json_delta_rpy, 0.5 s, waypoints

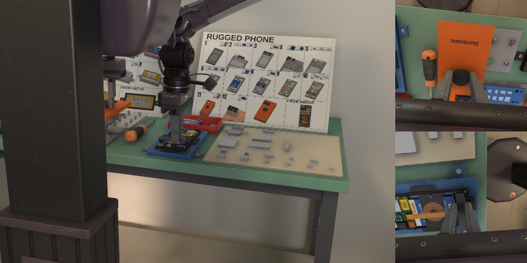R 353 -63 898, 0 0 -100, -100 1 0, 13. L 412 158 953, 0 0 -100, 0 100 0, 28. Base. Camera -723 -377 1283, 92 22 -31, 24 -97 2

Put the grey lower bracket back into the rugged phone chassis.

{"right": {"position": {"x": -0.4, "y": 1.9, "z": -12.4}, "grip": 0.00}, "left": {"position": {"x": -0.1, "y": -0.1, "z": 0.2}, "grip": 0.00}, "base": {"forward": -0.2, "left": 0.0, "turn_left": 0.0}}
